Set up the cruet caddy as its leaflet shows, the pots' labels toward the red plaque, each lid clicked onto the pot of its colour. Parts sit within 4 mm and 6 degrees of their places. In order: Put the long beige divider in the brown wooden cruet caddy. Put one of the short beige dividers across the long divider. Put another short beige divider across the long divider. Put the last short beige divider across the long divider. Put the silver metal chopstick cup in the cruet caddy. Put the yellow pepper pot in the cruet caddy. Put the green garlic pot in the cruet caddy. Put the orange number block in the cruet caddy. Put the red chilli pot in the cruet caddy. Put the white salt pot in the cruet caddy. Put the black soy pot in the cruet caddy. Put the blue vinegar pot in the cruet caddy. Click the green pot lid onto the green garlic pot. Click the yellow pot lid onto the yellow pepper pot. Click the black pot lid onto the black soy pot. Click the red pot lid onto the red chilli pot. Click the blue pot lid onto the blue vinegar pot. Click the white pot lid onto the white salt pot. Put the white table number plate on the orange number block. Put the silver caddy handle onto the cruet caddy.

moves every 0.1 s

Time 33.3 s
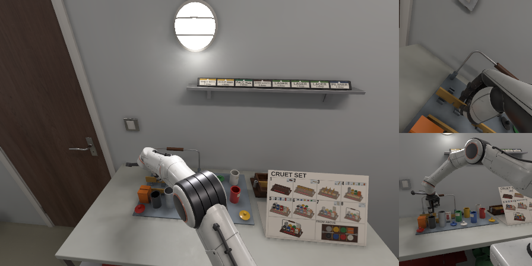C529 R444673433501600506508494600000t521555676i533576678m508576677r486561579l469559572e501576315

hold
R502490498
R504480498501501500500
R510473499501503500500
R517472498500504500500
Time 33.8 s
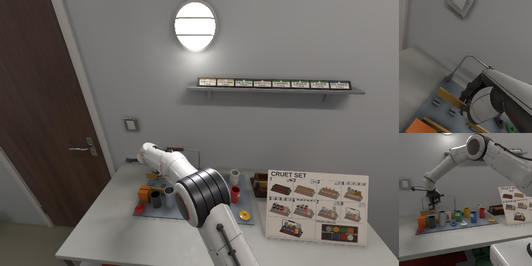C529 R447665433501600507511493599000t521555676i533576678m508576677r486561579l469559572e502573313

R526475497499507500500
R534478497499509499500
R543485497499512499500
R550489496499514499500
R552494495499514499500
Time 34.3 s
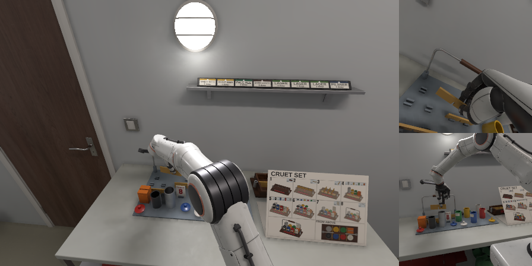C529 R469657431502600505531494595000t521555676i533576678m508576677r486561579l469559572e510564309

R553496496499514498500
R554498496499515498500
R552498496499515498500
R553499496499515498500
R554498496499515499500
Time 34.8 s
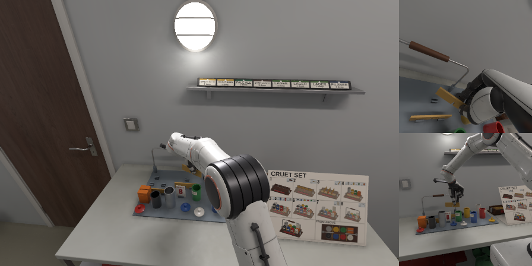C529 R497656430504600503556495583000t521555676i533576678m508576677r486561579l469559572e518559308

R554498496499515499500
R553498496499515498500
R553498496499515498500
R553498496499515499500
R553498496499514499500
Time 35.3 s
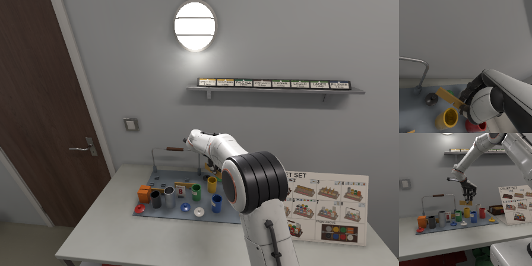C529 R526655428505600501577496564000t521555676i533576678m508576677r486561579l469559572e526557308

R554499496498514499500
R553499496498515499500
R552498497499515498500
R553498497499515498500
R554498496499515499500
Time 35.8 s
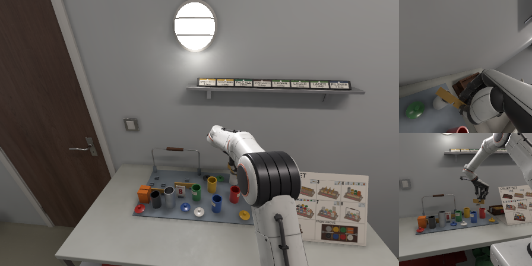C529 R555654426506600497591496540000t521555676i533576678m508576677r486561579l469559572e534559312

R553498496499514499500
R553499496499514499500
R552499496499515499500
R553499496499515499500
R551501497499514499500
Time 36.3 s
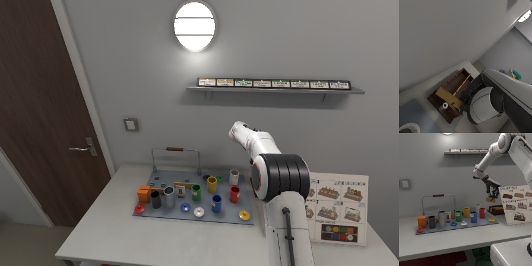C529 R584654425504600494599497514000t521555676i533576678m508576677r486561579l469559572e543564318

R550503497499513499500
R542507497499511500500
R533510497500509500500
R522513498500506499500
R513513498500504499500
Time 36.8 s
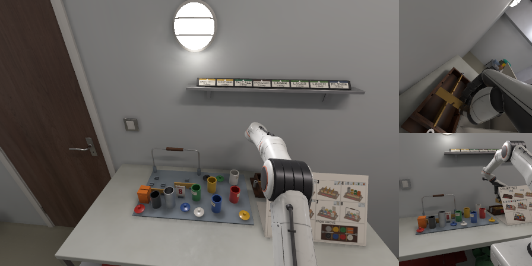C529 R602660423502600492600497497000t521555676i533576678m508576677r486561579l469559572e552573324

R505512499
R501510499
R499507499
R499504499
R500502499
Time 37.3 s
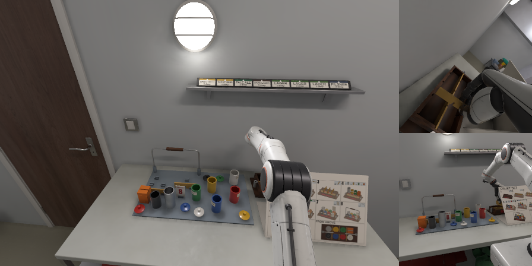C529 R603664424503600492600497496000t521555676i533576678m508576677r486561579l469559572e553575326

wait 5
R499500499
hold
hold
hold
R499501500501500499500
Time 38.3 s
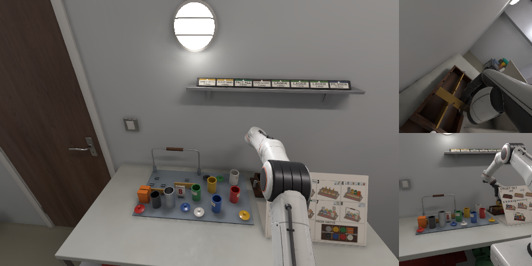C529 R603665424503600492600497496000t521555676i533576678m508576677r486561579l469559572e553576326

R499503501
R499504501
R500503500
hold
R500500498
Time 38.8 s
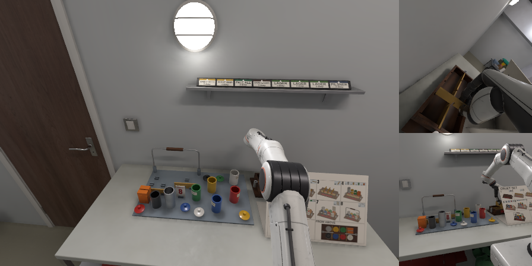C529 R602667424504600493600496496000t521555676i533576678m508576677r486561579l469559572e552576327

hold
hold
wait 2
R500500498
R500502498
R500504499
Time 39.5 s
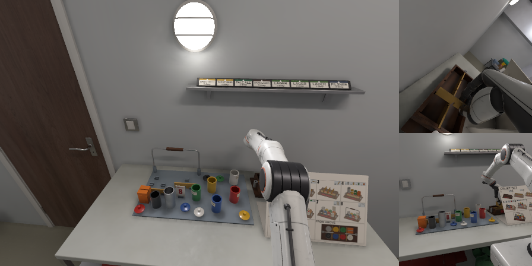C529 R602668424504600493600496496000t521555676i533576678m508576677r486561579l469559572e552576327

R500504501
R500504502
R500504501501500500500
R500505498502500500500
R501507496504500499500
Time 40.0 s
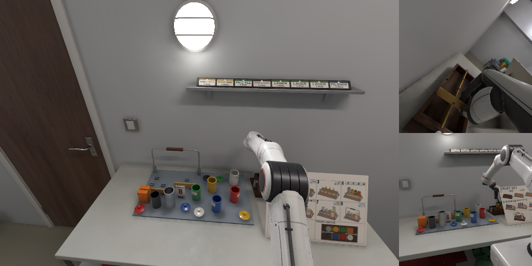C529 R602671425504600494600496496000t521555676i533576678m508576678r486561579l469559572e552577327

R500509495506500499500
R499512496
R500512498502500500500
R500512499
R500510498
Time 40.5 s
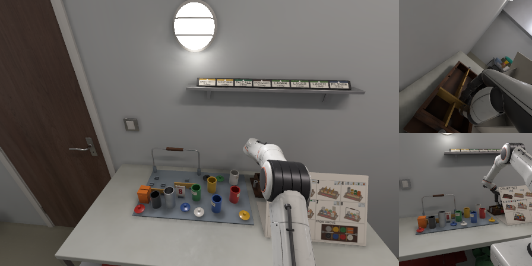C529 R602678424504600499600495495000t521555676i533576678m508576678r486561579l469559572e552576326

R500507499
R500504499
R500501499
R500500499
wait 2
Rt501508497i499495498m500496498
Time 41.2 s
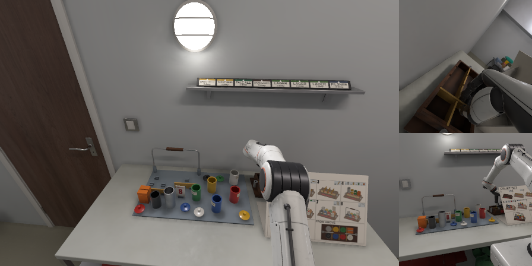C529 R602680424505600500600495495000t521555676i533576678m508577678r486561579l469559572e552576327

Rt499500500i500499500m500499500
Rt500499500i500501500m500501500
Rt500499500i500502500m500502500
Rt500499500i500503500m500503500
Rt500498500i500503500m500503500
Rt501492500i500508500m500508500r500498505l501498503
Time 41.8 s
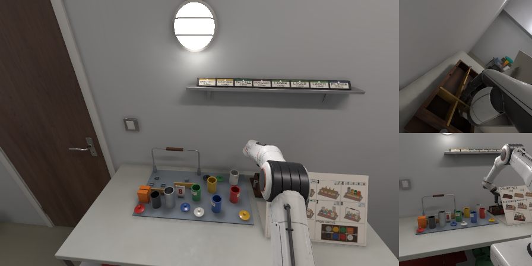C529 R602680424505600499600495495006t520552676i533580678m509580678r486561579l469559572e552577327

Rt501494500l501496505
Ri500506500r500497510l500499506
Rl500499504
Rt500499501r499500505
Rr500500503l500500502
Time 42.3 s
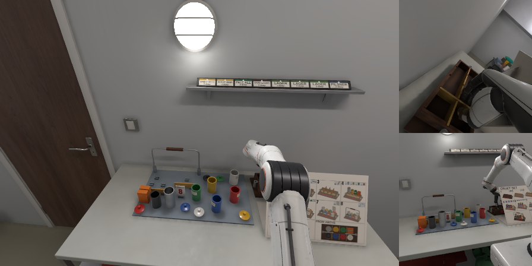C529 R602680424505600499600495495019t521546676i533587678m509587678r486558590l469556579e552577327

R500494499r500500503l500501504
R500486499l501500502
R498477499500499500500r500500502l501500502
R495470499500498500500l501499502
R489469499500496500500
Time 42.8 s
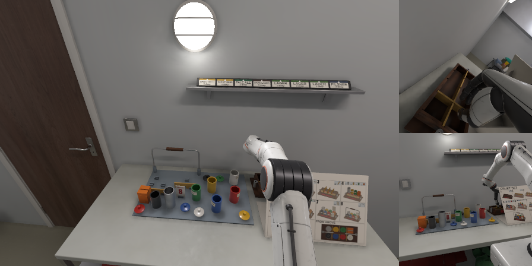C529 R601671424505600500600495497020t521546677i533587678m509587678r486558594l470556583e552572324

R483472500500494500500
R475478500500491500500
R466483500500487500500
R460488500500485500500
R455493500500483500500
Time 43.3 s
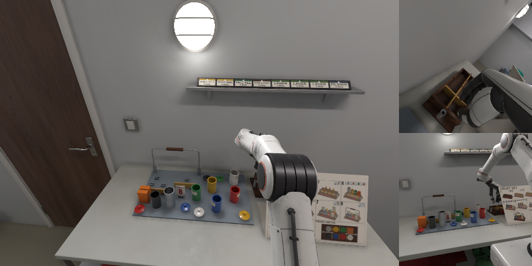C529 R586660425505600501598495517020t521546677i533587678m509587678r486558594l470556584e545563316

R454497500500482500500
R453499500500482501500
R454499501500483501500
R453499501500482501500
R454499500501482501500
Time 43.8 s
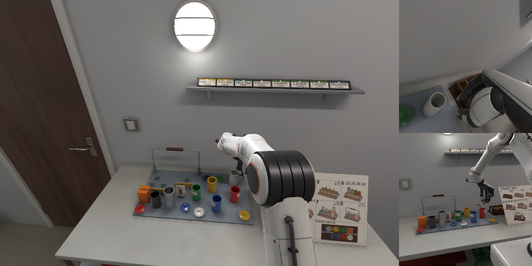C529 R560660425505600502587494549020t521546677i533587678m509587678r486558594l470556584e538556309

R453499500501482501500
R454499501500483501500
R454499501500483501500
R454500501500482501500
R454500500501482501500
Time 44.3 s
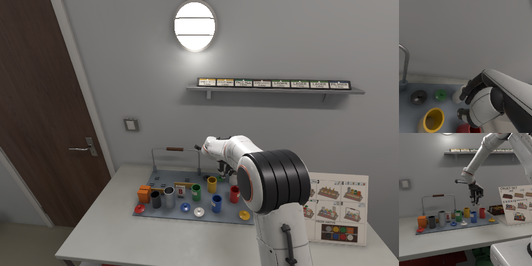C529 R534660426505600503566494575020t521546677i533587678m509587678r486558594l470556584e531553305

R454499501501482502500
R454498501500482502500
R454499501500482501500
R454500501501482501500
R455501501501482502500
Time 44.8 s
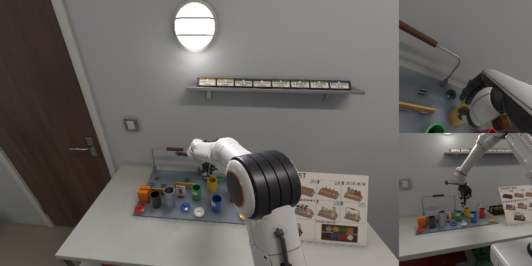C529 R508660427504600505536494593020t521546677i533587678m509587678r486558594l470556584e526552303

R457503501500483502500
R461506501500485501500
R467508501501487501500
R476511500501490502500
R486514499500494502500
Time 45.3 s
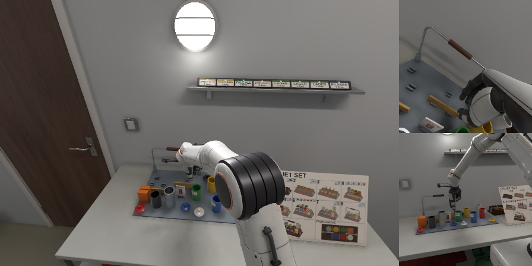C529 R488664428502600506510494599020t521546677i533587678m509587678r486558594l470556584e522555305

R494514500
R499512500500499501500
R501508499
R502505499
R502503499
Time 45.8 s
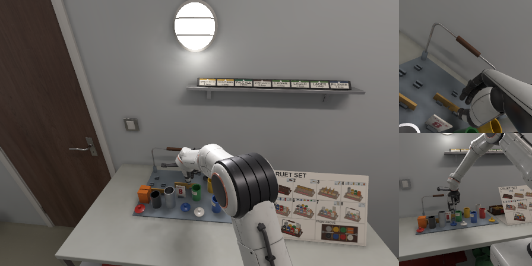C529 R486670428501600506508494600020t521546677i533587678m509587678r486558594l470556584e521557307

R501502499
hold
R501499499
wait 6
R502499499
hold
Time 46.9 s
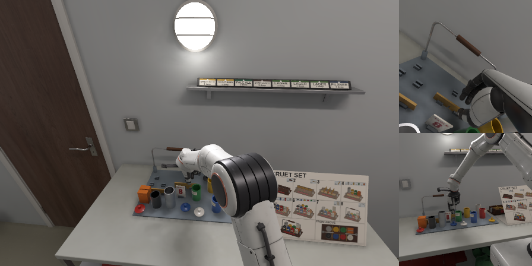C529 R486671428501600506508494600020t521546677i533587678m509587678r486558594l470556584e521557307

hold
hold
R501506499
R501514499
R501517499
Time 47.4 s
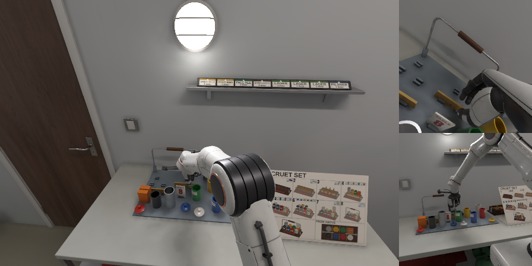C529 R486675428501600505508495600020t521546677i533587678m509587678r486558594l470556584e520559309

R501514499
R501511499
R501507499
R501503499
hold
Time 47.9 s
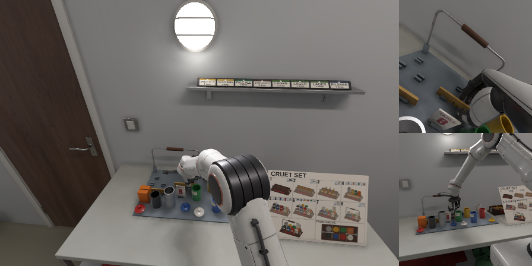C529 R486680428501600506508494600020t521546677i533587678m509587678r486558594l470556584e520561311

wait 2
Rt500506500i500495500m500495500
hold
Rt500506500i500495500m500495500
Rt500506500i500495500m500495500
Rt500505500i500495500m500495500
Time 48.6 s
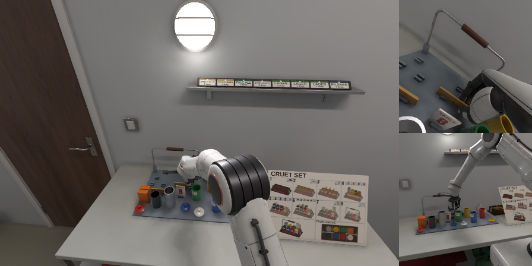C529 R486680428501600506508494600007t521553677i533581678m509581678r486558594l470556584e520561311

Rt500506500i500495500m500495500
Rt500501500i500494500m501500500
Rt500506498i500498499m500498499
R501499499t501513495i499495497m500495497r500500496l500500497
Rt502521492i498492496m499491496l501500496
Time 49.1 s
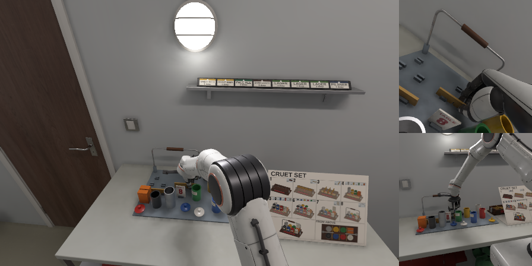C529 R486680428501600506508494600001t521556677i534578678m509578678r486558593l470556584e520561311

Rt502521492i498490496m499490495r500500496l501501496
Rr500500496l501501496
Rt502519493r500500496
Ri497490496r500501496l500501497
Rr500501496l500501497
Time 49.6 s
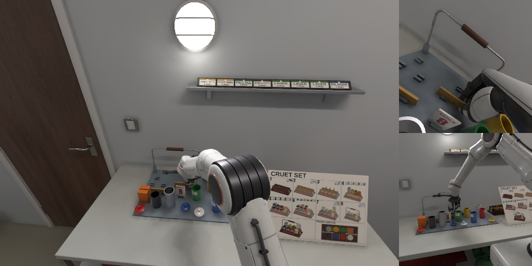C529 R486680428501600506508494600000t521557676i534578678m509578678r486558586l470557577e520561311

hold
R501496499r499501496l500501497
R501490499
R501485499
R501483499r500502498l500501498
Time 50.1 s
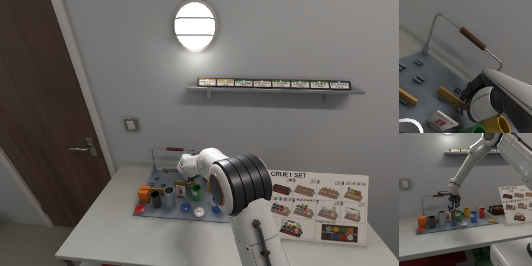C529 R486677428501600506508494600000t521557676i533578678m509578678r486559581l469559573e520560309

R501487499
R501493499
hold
hold
hold
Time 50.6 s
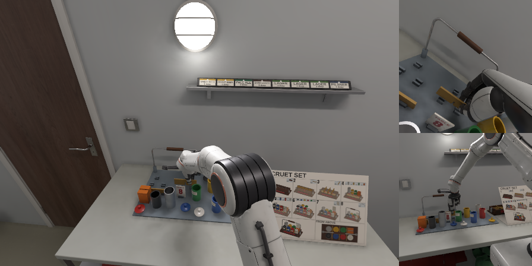C529 R486674428501600506508494600000t521557676i533578678m509578678r486560580l469560572e521558308

R502492504
R504484510
R508477514500502500500
R513474516500504500500
R521474515500507500500
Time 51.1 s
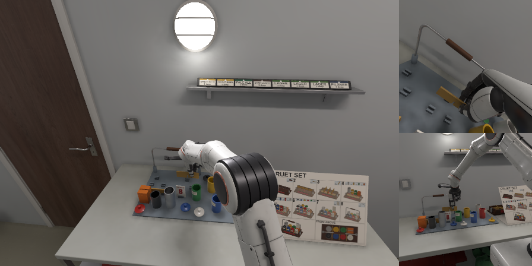C529 R491664435501600506512494599000t521557676i533578678m509578678r486560580l469560572e522559309

R529477512500509500500
R537483506501512499500
R544486501500514499500
R550491497500516499500
R552495494500517498500
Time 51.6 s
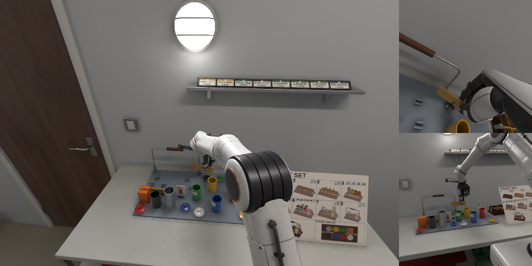C529 R513657437503600505537494593000t521557676i533578678m509578678r486560580l469560572e527556308

R551497493499518498500
R552497493499518498500
R553498492499518498500
R553498492499518498500
R553498492499518498500
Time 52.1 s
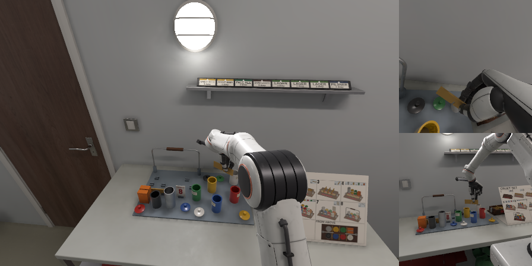C529 R542655434505600502566495575000t521557676i533578678m509578678r486560580l469560572e533555308

R553498492499518498500
R553498492499517498500
R552498492498517498500
R553498492498518498500
R552498493499518498500
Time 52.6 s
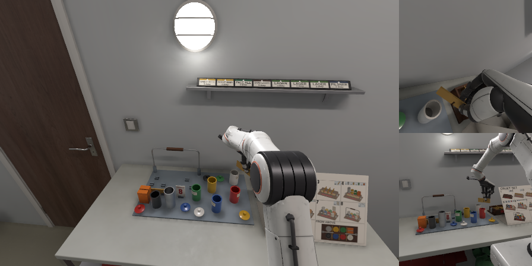C529 R570654430507600498587495550000t521557676i533578678m509578678r486560580l469560572e540558311

R553498493499518498500
R553498493499517499500
R552498493498517499500
R552499493498518499500
R551501493499517498500
